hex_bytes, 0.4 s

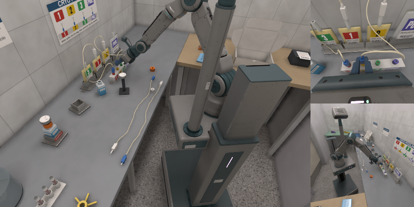R -217 617 1021, -73 64 23, 29 -1 96, 13. Base. Camera 711, 2 69 73, 100 -3 0

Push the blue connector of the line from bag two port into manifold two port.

7A87FD852800800800FFF800800800
